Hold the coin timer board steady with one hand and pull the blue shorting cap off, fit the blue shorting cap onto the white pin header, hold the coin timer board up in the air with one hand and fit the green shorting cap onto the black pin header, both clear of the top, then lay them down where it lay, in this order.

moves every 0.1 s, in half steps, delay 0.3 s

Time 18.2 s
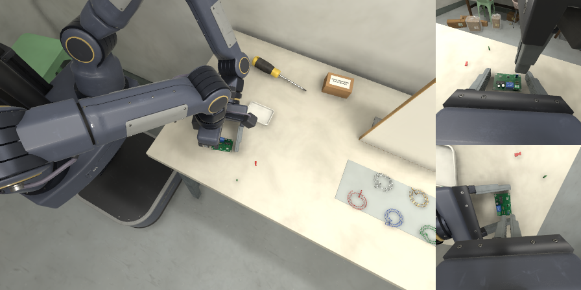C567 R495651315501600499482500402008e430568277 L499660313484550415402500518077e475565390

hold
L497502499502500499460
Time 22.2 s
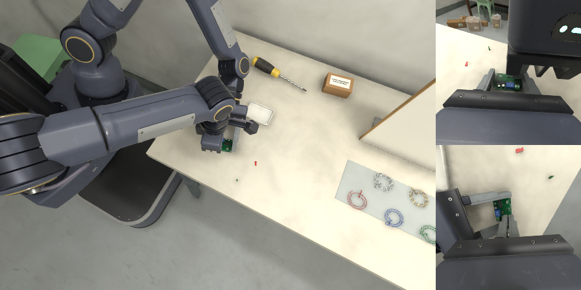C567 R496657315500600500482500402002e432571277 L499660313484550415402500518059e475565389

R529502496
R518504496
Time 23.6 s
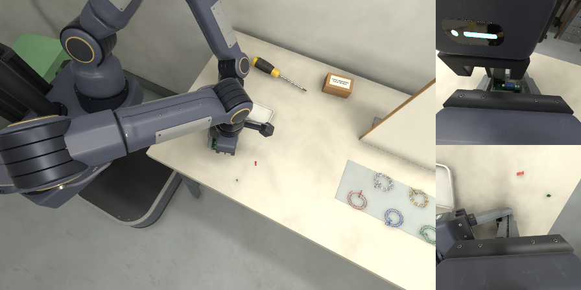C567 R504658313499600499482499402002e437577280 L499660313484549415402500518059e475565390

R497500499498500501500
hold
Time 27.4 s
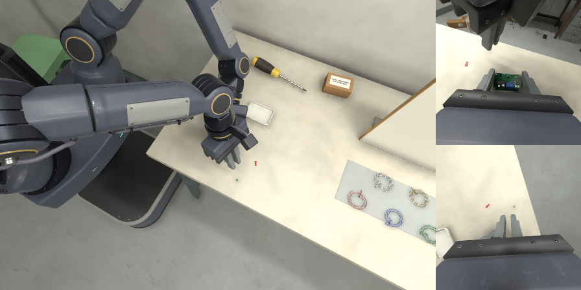C567 R508651297524592468431493428011e429565286 L499660313484549415402500518059e475565390

R504508479492522486500
R502516484494512492500e506510524
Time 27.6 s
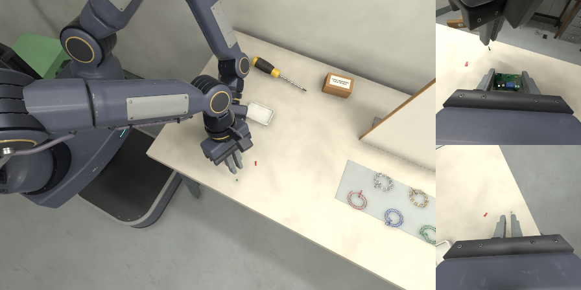C567 R509650294526588461423495437011e428565289 L499660313484549415402500518059e475565389

R499520492496504495500e507510516
R497520497499502498500e507510510
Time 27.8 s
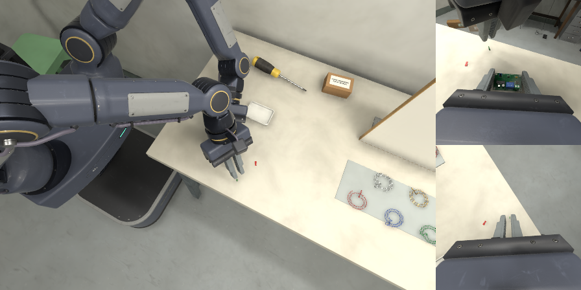C567 R510650291528584454416498446011e428565292 L499660313484549415402500518059e475565390

Re505508502
R497502499500500500500
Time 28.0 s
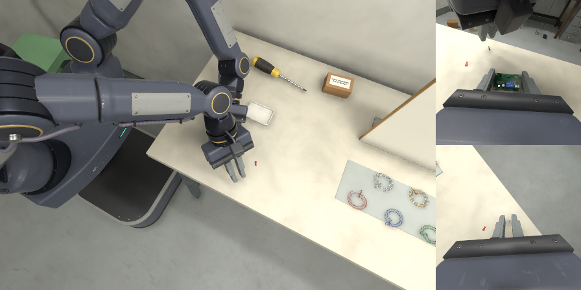C567 R510652289528583451413500450014e429566294 L499660313484549415402500518059e475565390

R498498501
hold
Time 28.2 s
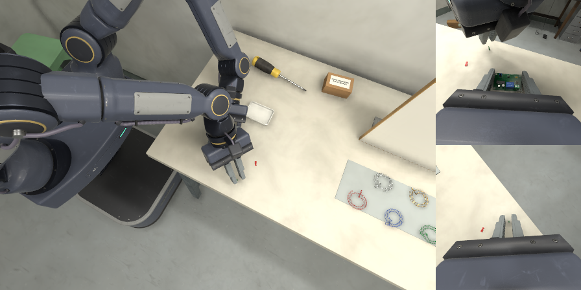C567 R510654289528582450413500451014e430567295 L499660313484549415402500518059e475565390

hold
hold
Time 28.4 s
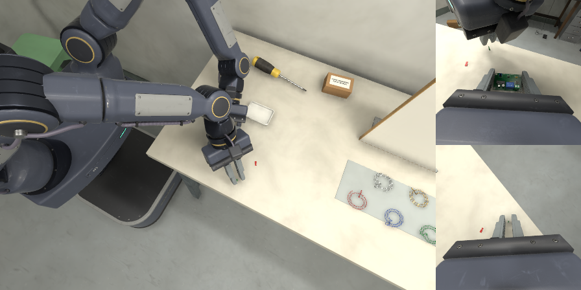C567 R510655289528582450413500451014e430567296 L499660313484549415402500518059e475565390

hold
R497506499
R499514498
R499518498
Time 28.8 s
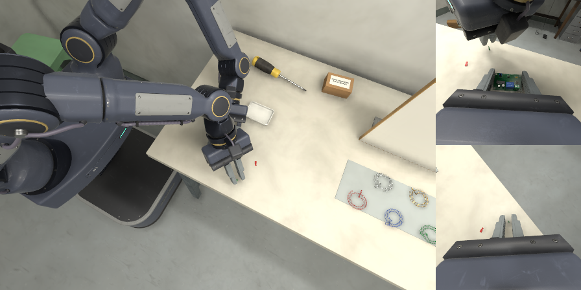C567 R510655289528582450413500451014e430567296 L499660313484549415402500518059e475565390

R498514501
R498512501
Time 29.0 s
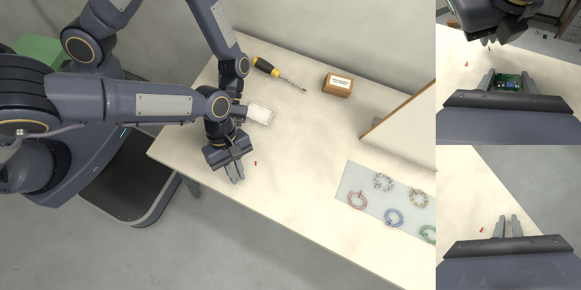C567 R510656289528582450413500451014e430567296 L499660313484549415402500518059e475565390

R497510499
R497506499
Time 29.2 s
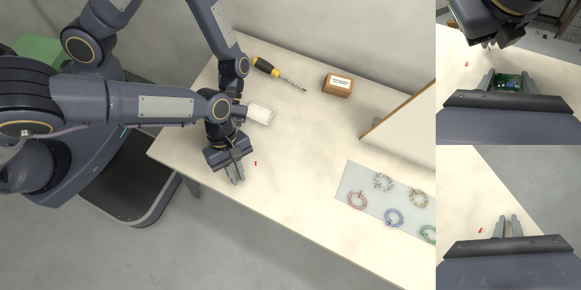C567 R510658289528582450413500451014e431568296 L499660313484549415402500518059e475565390

R497502499
hold
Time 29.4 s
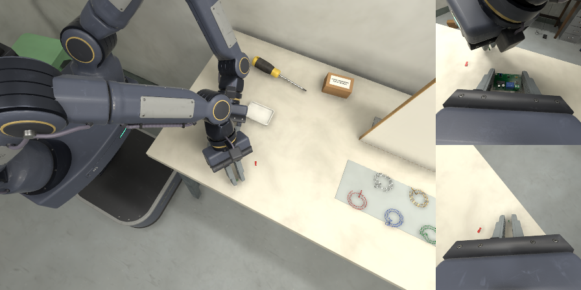C567 R510659289528582450413500451014e431569296 L499660313484549415402500518059e475565390

R497498499500500500486
hold
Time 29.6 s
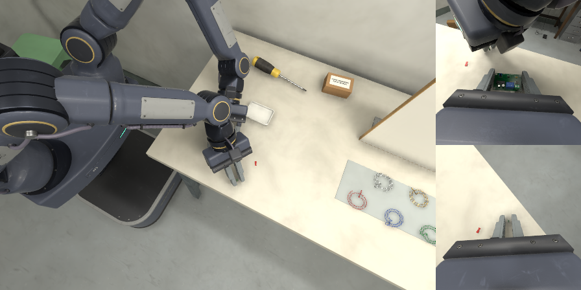C567 R510660289528582450413500451014e431569296 L499660313484549415402500518059e475565390

hold
hold
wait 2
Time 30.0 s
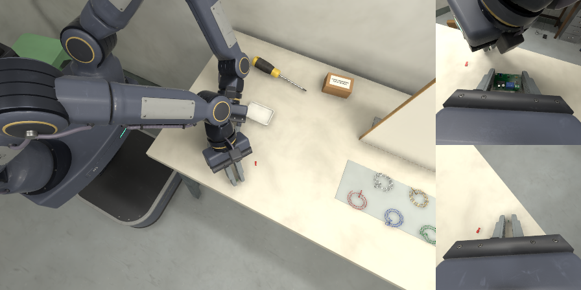C567 R510660289528582450413500451014e431569296 L499660313484549415402500518059e475565390

hold
hold
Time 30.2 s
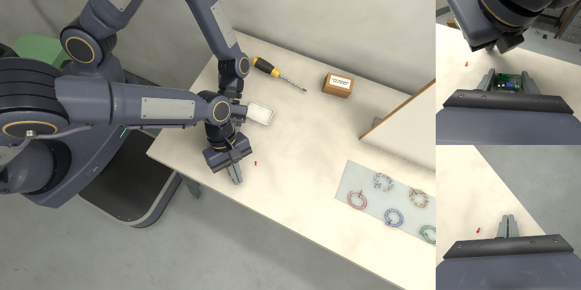C567 R510660289528582450413500451002e431569296 L499660313484549415402500518059e475565390

hold
hold
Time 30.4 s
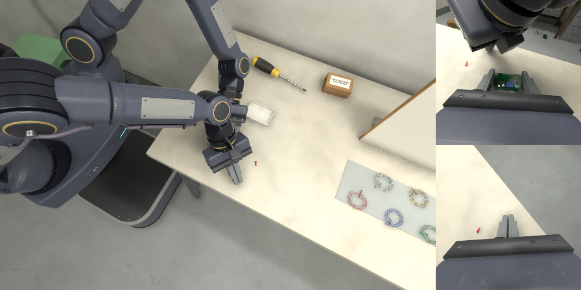C567 R510660289528582450413500451002e431569296 L499660313484549415402500518059e475565390

R497490499 L497498499
R498478501500498500500 L497496499
R496462506500488500500 L497492499
R492450512500478500500 L498486501
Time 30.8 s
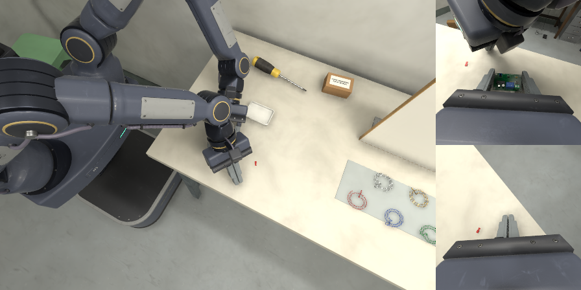C567 R510660289528582450413500451002e431569296 L499660313484549415402500518059e475565390

R489440516500470500500 L497482499
R488438518500464500500 L497480499
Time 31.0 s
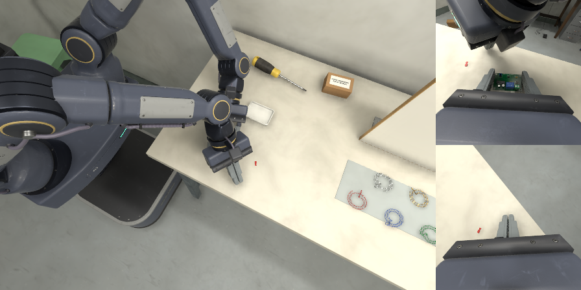C567 R510658289528582450413500451002e431568296 L499660312484550415402500518059e474565389

R485440522500462500500 L497478499
R484444524500460500500 L498476501
